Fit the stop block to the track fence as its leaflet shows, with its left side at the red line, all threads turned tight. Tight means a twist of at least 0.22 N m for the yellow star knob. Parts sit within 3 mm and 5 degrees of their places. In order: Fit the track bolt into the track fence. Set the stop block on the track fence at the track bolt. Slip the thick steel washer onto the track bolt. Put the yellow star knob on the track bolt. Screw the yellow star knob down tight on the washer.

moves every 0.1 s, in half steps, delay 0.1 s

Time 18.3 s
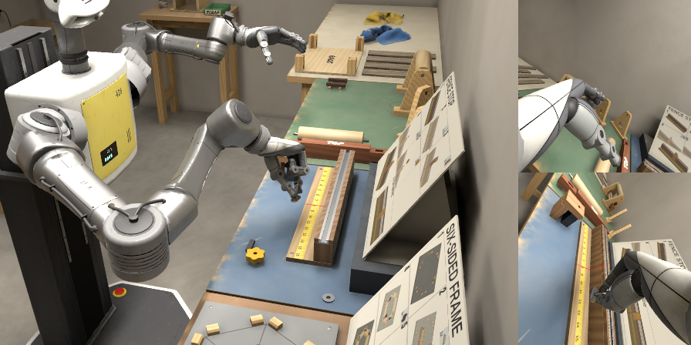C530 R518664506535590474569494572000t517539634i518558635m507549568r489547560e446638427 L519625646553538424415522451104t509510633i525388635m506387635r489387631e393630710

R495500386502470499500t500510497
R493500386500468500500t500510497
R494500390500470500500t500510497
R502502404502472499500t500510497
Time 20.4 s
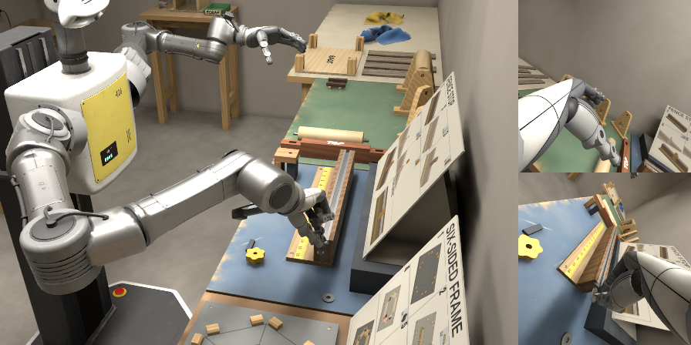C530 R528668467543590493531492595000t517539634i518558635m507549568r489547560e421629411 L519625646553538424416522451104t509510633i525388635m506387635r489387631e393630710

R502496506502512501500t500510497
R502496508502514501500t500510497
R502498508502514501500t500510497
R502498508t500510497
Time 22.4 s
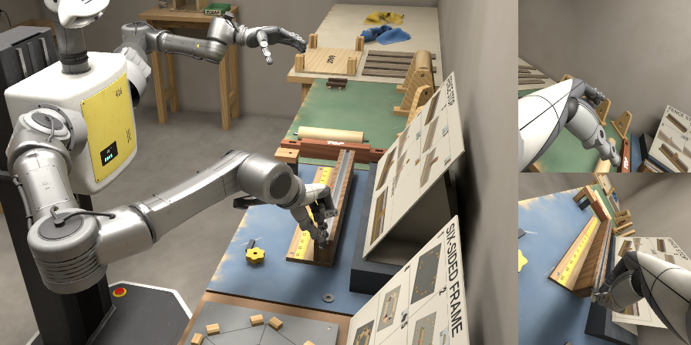C530 R529668471541591491542491590000t517539634i518558635m507549568r489547560e423630412 L519625646553538424416522451104t509510633i525388635m506387635r489387631e393630710

R500500508504500499500t500510497
R501498510t500510496
R501498510t500510496
R501500510t500510497
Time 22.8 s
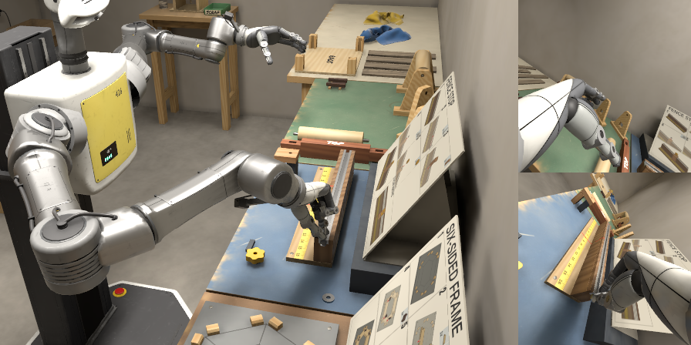C530 R530668473541591492541489590000t517539634i518558635m507549568r489547560e424631412 L519625646553538424416522451104t509510633i525388635m506387635r489387631e393630710

R501498510t499510497
R501498510t499510497
R501500510t499511497
R501498510t499511497
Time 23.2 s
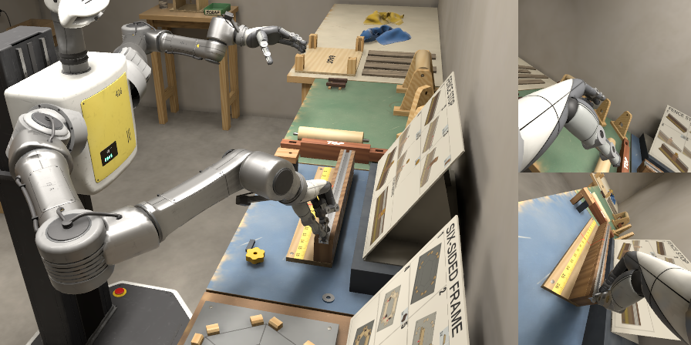C530 R531668476541591492541489590000t517539634i518558635m507549568r489547560e426631413 L519625646553538424416522451104t509510633i525388635m506387635r489387631e393630710

R500498506t499510497
Rt499510496
Rt499510496
Rt499510497
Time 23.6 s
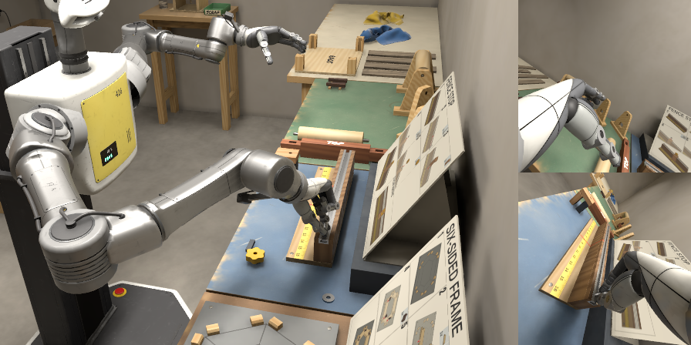C530 R531668477541591492541489590000t517540634i518558635m507549568r489547560e427631413 L519625646553538424416522451104t509510633i525388635m506387635r489387631e393630710

R499498502t499510497
R503498520t499510497e517494508
R509498543t499511497e529502517
R514498562498500501500t499511497e545512528
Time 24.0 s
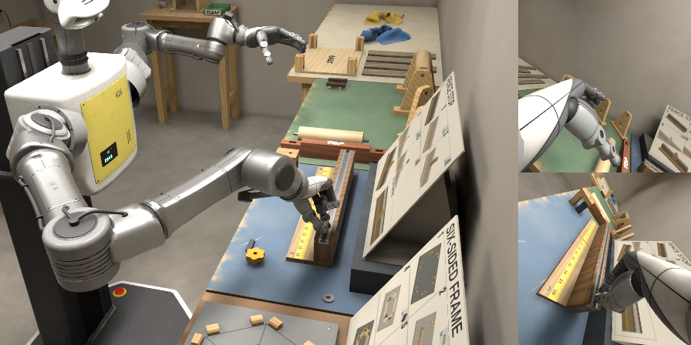C530 R532668480541591492542489590000t517539634i518558635m507549568r489547560e428631414 L519625646553538424416522451104t509510633i525388635m506387635r489387631e393630710

R517500574t499511497e552512534
R519498580t499510496
R519498580t499510497
R518498578499500498500t499510496
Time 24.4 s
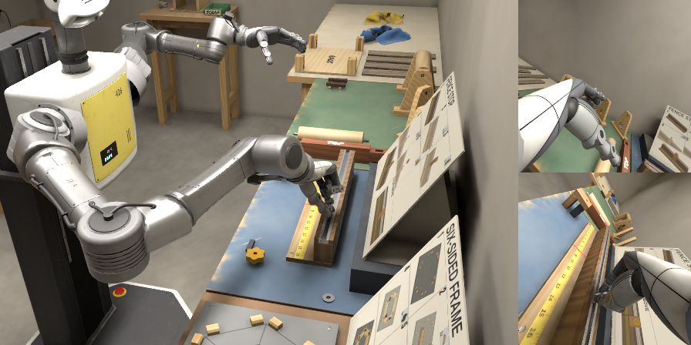C530 R536668496541591491542490590000t517540634i518558635m507549568r489547560e438633421 L519625646553538424416522451104t509510633i525388635m506387635r489387631e393630710

R518498576498500499500t499510497
R516498570t499511497
R514498562496500501500t499510497
R511498551494500502500t499511497
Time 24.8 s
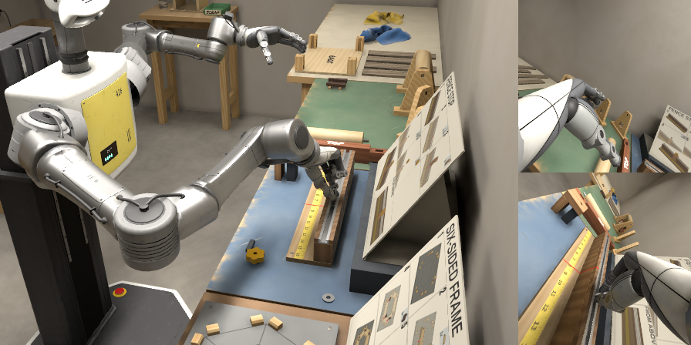C530 R541668512540591490542492591000t517540634i518558635m507549568r489547560e450635431 L519625646553538424416522451104t509510633i525388635m506387635r489387631e393630710

R509498541494500500500t499511496
R504496522496500499500t499511496
R500498506t499510496
Rt499510497
